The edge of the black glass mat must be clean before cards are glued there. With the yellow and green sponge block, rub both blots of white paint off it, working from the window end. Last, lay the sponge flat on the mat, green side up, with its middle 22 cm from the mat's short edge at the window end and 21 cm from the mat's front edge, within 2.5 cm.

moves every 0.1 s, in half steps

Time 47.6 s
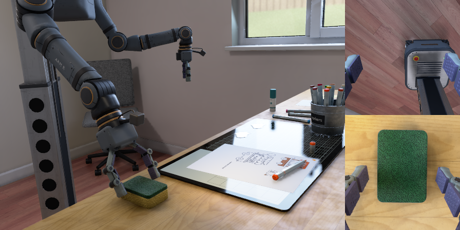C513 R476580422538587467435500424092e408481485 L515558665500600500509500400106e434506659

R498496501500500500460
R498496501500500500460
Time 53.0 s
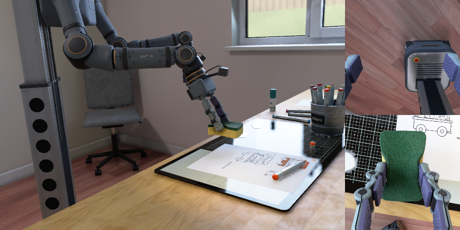C513 R533567494543587474448500414043e428509512 L515564665500600500509500400106e434513659

Re501540482 L498546501e503548500
Re501542482 L498550501e503552500
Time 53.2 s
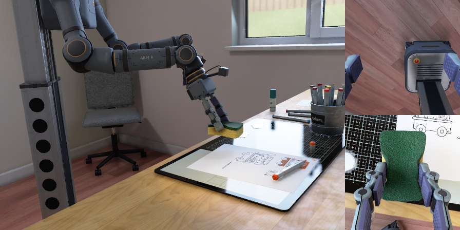C513 R533567494543587474448500414043e427512511 L515568665500600500509500400106e434516659

Re502544480 L498554501e503554500
Re504544479 L498558501e503556500
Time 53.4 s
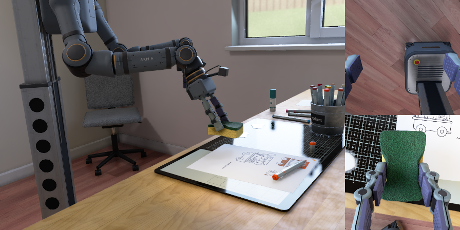C513 R533567494543587474448500414043e427515509 L515572665500600500509500400106e434521659

R498496501e504544479 L498560501e503558500
Re505544478 L498562501e503558500
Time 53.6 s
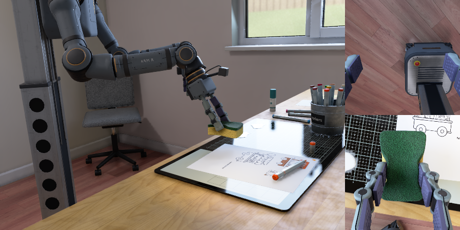C513 R533567494543587474448500414043e427519507 L515577665500600500509500400106e434525659

Re507544479 L498562501e503558500
R498496501e507542479 L498564501e503558500
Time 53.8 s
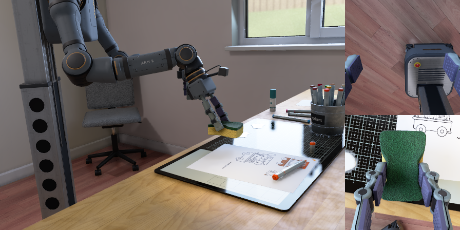C513 R533567494543587474448500414043e428522505 L515582665500600500509500400106e434529659

Re508542481 L498564501e503558500
Re510542480 L498564501e503558500
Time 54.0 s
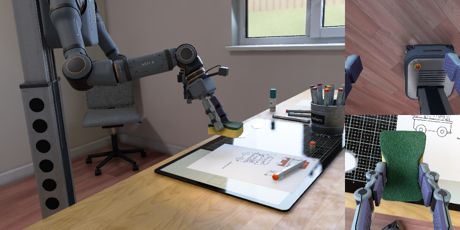C513 R533567494543587474448500414043e428525504 L515587665500600500509500400106e434534659

Re511542481 L498564501e501560502
Re511542481 L498562501e501560502
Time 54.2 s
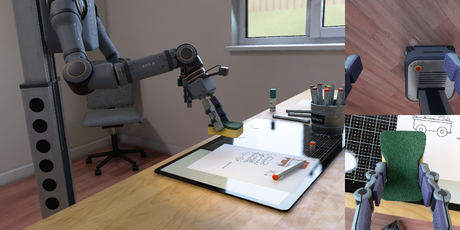C513 R533567494543587474448500414043e428528502 L515592665500600500509500400106e434538659

Re512542483 L497560502e501560502
R498498501e512540483 L497556502e501560502
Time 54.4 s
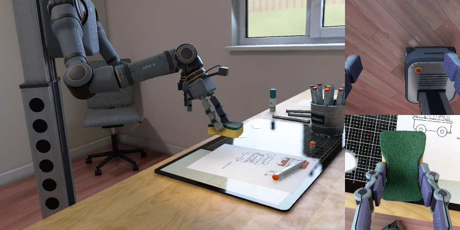C513 R533567494543587474448500414043e429531500 L515596665500600500509500400106e434543659

Re513540484 L496554501e503560500
Re513540484 L497550500e503558500
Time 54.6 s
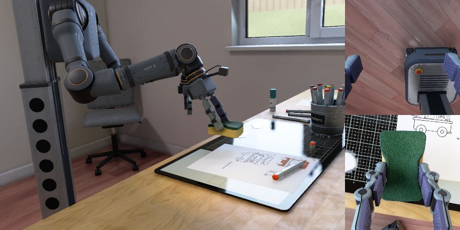C513 R533567494543587474448500414043e430534499 L515601666500600500509500400106e434548659

Re514540486 L497548500e503558500
Re513536487 L498544501e503552500
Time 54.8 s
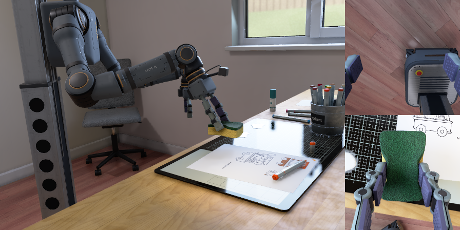C513 R533567494543587474448500414043e431536497 L515604665500600500509500400106e434552659

Re513532490 L498538501e503546500
Re511526494 L498534501e503536500
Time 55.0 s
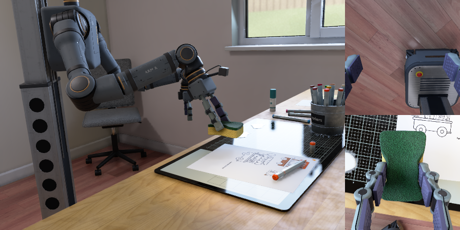C513 R533567494543587474448500414043e431539496 L515608665500600500509500400106e434556659

Re509522495 L498528501e503530500
L498524501e503524500
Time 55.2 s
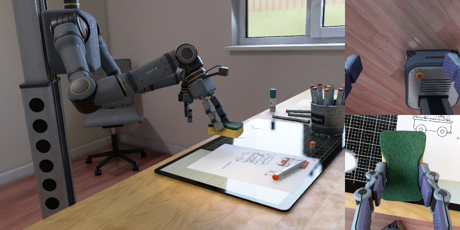C513 R533567494543587474448500414043e432540495 L515610665500600500509500400106e434559659

R498500501 L498518501e503518500
L498512501e503512500
